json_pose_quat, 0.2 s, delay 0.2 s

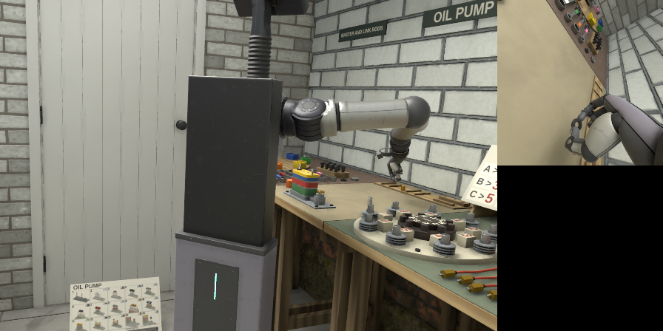R 528 -384 921, 3 -26 -97, 93 37 -7, 7, tips 14 25 91, 15 51 91, 5 38 53, -8 36 47. Base. Camera -1117 -467 1203, 91 38 -16, 39 -92 6
{"arm": {"position": [0.528, -0.384, 0.921], "rotation": [0.084, 0.553, 0.823, -0.099], "gripper": 0.007, "thumb": [0.014, 0.025, 0.091], "index": [0.015, 0.051, 0.091], "middle": [0.005, 0.038, 0.053], "ring": [-0.008, 0.036, 0.047]}, "base": [0.000, 0.000, 0.000]}

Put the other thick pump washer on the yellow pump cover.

{"arm": {"position": [0.494, -0.277, 0.958], "rotation": [0.032, 0.654, 0.744, -0.133], "gripper": 0.000, "thumb": [0.015, 0.031, 0.088], "index": [0.015, 0.047, 0.089]}}
